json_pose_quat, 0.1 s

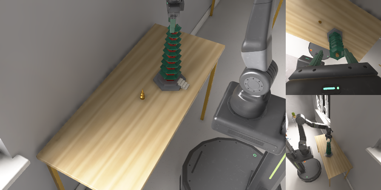R 476 -98 1062, -1 0 -100, 48 -88 0, 70. Base. Camera 59 966 1852, 31 -60 -74, -89 -47 0
{"arm": {"position": [0.476, -0.098, 1.062], "rotation": [0.000, 0.969, 0.247, -0.003], "gripper": 0.070}, "base": [0.000, 0.000, 0.000]}

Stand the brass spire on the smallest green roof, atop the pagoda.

{"arm": {"position": [0.490, -0.059, 1.059], "rotation": [0.000, 0.968, 0.251, -0.003], "gripper": 0.042}}
